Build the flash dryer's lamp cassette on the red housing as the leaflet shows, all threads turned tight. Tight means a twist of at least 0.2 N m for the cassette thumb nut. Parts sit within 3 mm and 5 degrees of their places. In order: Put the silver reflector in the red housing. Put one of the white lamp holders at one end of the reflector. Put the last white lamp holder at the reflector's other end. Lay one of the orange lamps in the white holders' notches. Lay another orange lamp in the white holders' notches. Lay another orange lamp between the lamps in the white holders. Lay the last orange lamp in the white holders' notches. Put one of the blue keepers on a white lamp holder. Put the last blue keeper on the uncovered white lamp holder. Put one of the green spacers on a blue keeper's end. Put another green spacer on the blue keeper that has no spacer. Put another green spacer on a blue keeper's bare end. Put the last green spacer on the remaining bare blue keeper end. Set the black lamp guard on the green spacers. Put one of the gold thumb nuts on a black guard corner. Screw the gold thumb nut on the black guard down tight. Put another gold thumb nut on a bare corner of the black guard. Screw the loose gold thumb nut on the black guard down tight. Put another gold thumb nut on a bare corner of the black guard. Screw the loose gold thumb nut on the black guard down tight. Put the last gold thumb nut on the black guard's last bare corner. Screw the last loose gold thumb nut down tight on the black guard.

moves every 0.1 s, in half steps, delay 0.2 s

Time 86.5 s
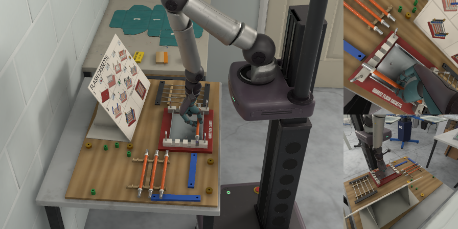C539 R528824625554584493417555508006t515535624i524556625m507556625r490543556l478541551e506680619

R502514501
R500514500
R500514500
R500512500
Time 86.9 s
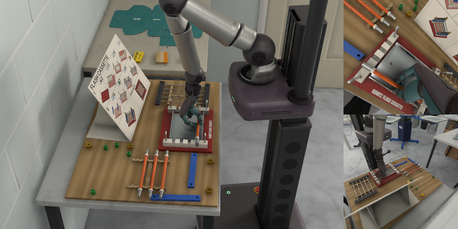C539 R528826625554584493417555508006t515535624i524556625m507556625r490543556l478541551e504683619

R502500499
R502498501
hold
hold
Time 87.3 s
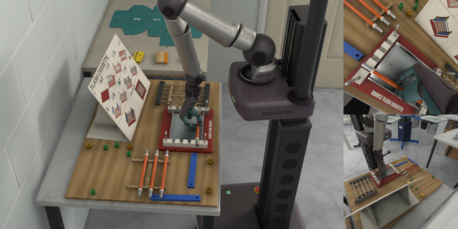C539 R527827625554584493417554509006t515534625i524555625m507555624r490543556l478541551e503685618

hold
hold
R502498499
R502492499
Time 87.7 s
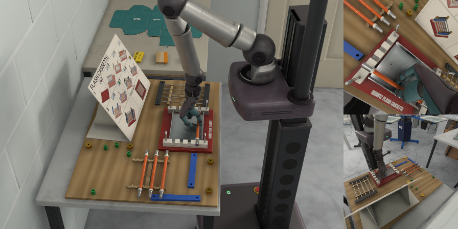C539 R528827625554584493417555508006t515535625i524556625m507556625r490543556l478541551e503684618

R502484499
R502480501
R502478501
hold
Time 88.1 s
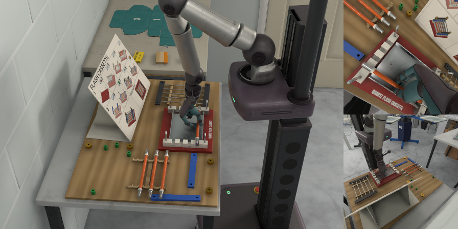C539 R528826625554584493417555508006t515535624i524556625m507556625r490543556l478541551e504683618

hold
hold
R502498499498500501500
hold
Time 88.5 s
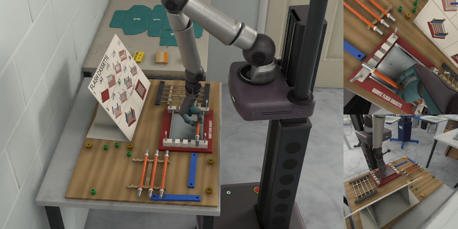C539 R528824625554584493417555508006t515535624i524556625m507556625r490543556l478541551e506680619

hold
hold
R500500500
R500502500
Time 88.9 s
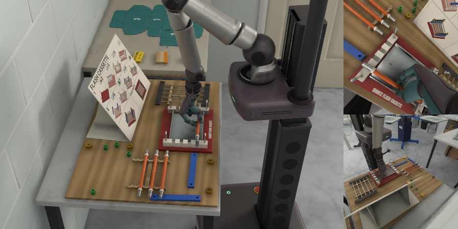C539 R528824625554584492417555508006t515535624i524556625m507556625r490543556l478541551e506680620

R501506502
R502510501
R502514501
R502514499
R500514500
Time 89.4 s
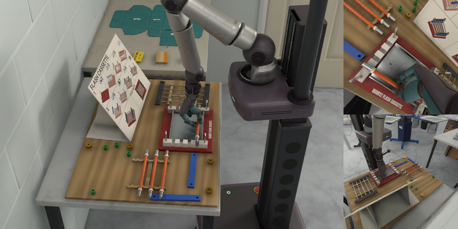C539 R528825625554584492417555508006t515535624i524556625m507556625r490543556l478541551e506681620

R500514500
R502512501t502513496i498494498
R502510501
R502498499
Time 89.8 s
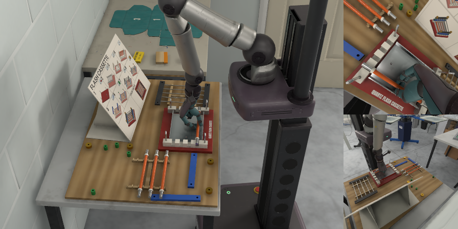C539 R528827625554584492417555508006t515535625i524556625m507556625r490543556l478541551e504684620

R502498501
hold
hold
hold
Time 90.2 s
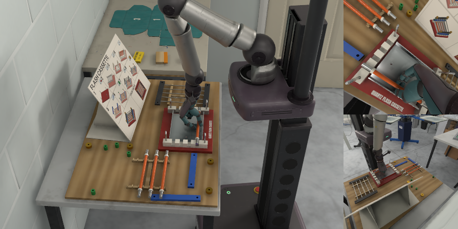C539 R528827625554584492416554508006t515534625i523555625m507555625r490543556l478541551e503684619

hold
R502492499
R502484499
R502478499
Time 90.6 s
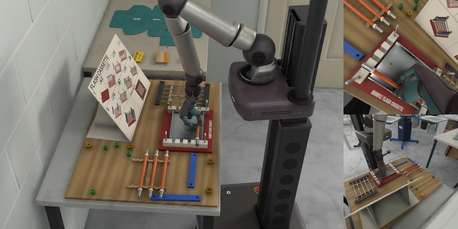C539 R528827625554584492417555508006t515535625i523555625m507556625r490543556l478541551e503684620

R502478501
hold
hold
R502496499
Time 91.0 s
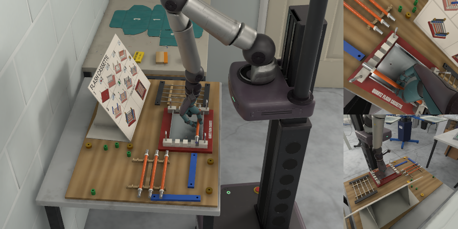C539 R528824625554584492417555508006t515535625i523556625m507556625r490543556l478541551e505681620

hold
hold
hold
R500502500t501514496
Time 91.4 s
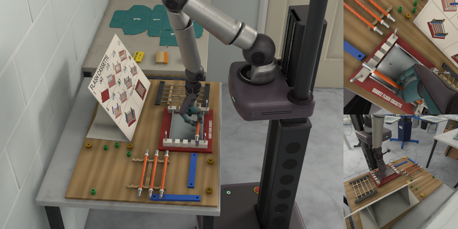C539 R528823625554584492417555508006t515535625i523556625m507556625r490543556l478541551e506680621

R500504500
R500508500500498500500
R502510499
R502512499
R502512499
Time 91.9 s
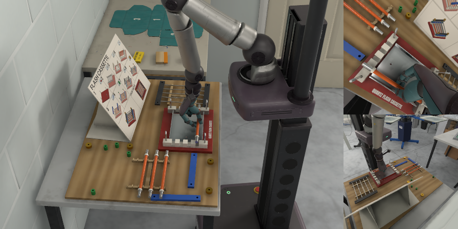C539 R528824625554584493417555508006t515535625i523556625m507556625r490543556l478541551e506680621

R502514501
R502514501
R501514502
R500510500
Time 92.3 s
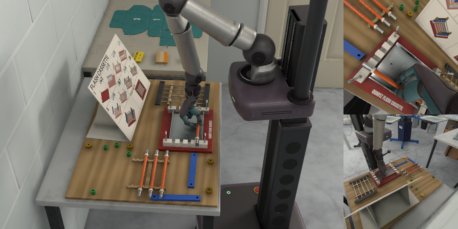C539 R528827625554584493417555507006t515535625i523556625m507556625r490543556l478541551e504683620

R502498499
Rt501514495i500496498m499497498
hold
hold
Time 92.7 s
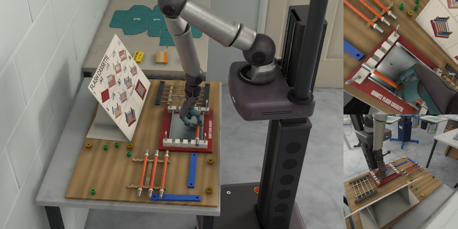C539 R527827625554584493416554507006t515534625i523555625m507555624r490543556l478541551e503684619

hold
hold
R501492502
R501484502
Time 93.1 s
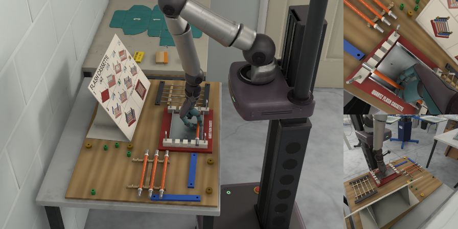C539 R528827625554584493417555507006t515535624i524556625m506556624r490543556l478541551e503684619

R501478502
R502480499
R502486499
R502492499
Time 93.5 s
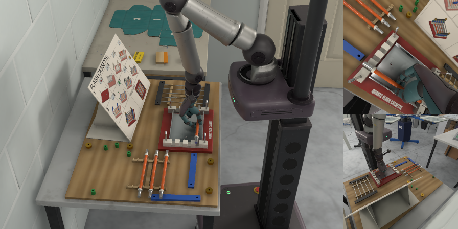C539 R528825625554584493417555507006t515536624i524556625m506557625r490543556l478541551e505682620

hold
hold
hold
R504500501502500499500
R504502501504502499500
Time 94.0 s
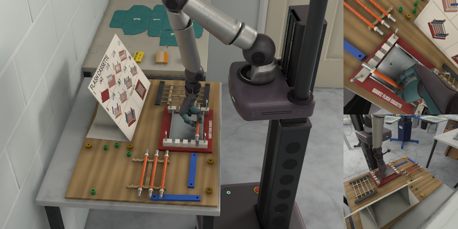C539 R528824625554584493417555507006t514536624i524556625m506557625r490543556l478541551e506680621

R506506500506502500500
R504510499
R504514499
R502514501
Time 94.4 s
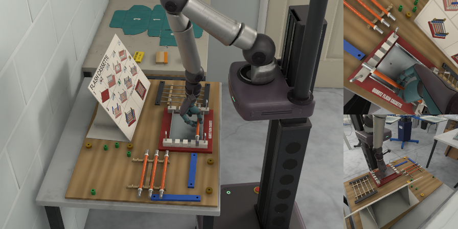C539 R528824625554584494417555509006t514536624i524556625m506557625r490543556l478541551e505680618

R502512501
R501510502
R502498501
R502498501
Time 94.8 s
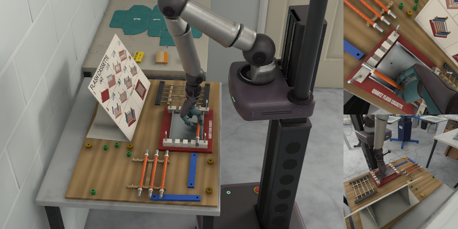C539 R528826625554584495417555510007t514535624i524556625m506557625r490543556l478541551e503683616

hold
hold
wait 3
R498498499
R498500499
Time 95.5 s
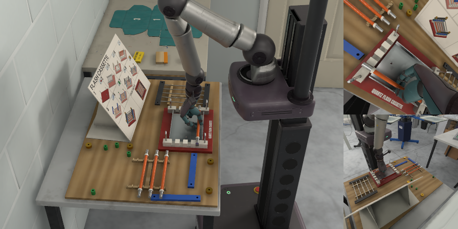C539 R528826625554584495417555510006t514535624i524556625m506556624r490543556l478541551e503683616

R498502499
R500506500
R500506500
R501506502
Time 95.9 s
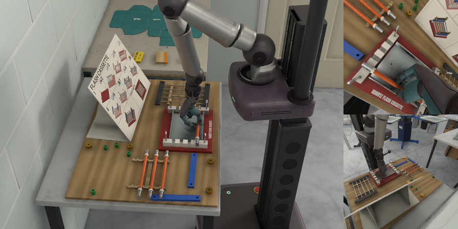C539 R528826625554584495417555510006t514535624i524556625m506557624r490543556l478541551e503683616

hold
hold
hold
R498498501t502512496
